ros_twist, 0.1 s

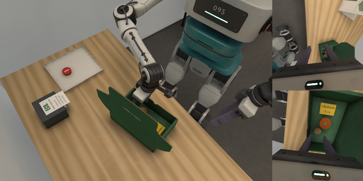R 500 -68 86, 0 -12 -99, 100 0 0, 49. L 407 227 199, 23 -31 -92, 97 0 24, 60. Base. Camera 903 188 947, -43 -31 -85, -64 77 4

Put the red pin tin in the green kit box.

right_twist: {linear: {x: 0.037, y: -0.246, z: 0.039}, angular: {x: 0.00, y: -0.01, z: 0.15}}
right_gripper: {position: 0.054}
left_twist: {linear: {x: 0.000, y: 0.000, z: 0.000}, angular: {x: 0.00, y: 0.00, z: 0.00}}
left_gripper: {position: 0.060}
cmd_vel: {linear: {x: 0.000, y: 0.000}, angular: {z: 0.00}}
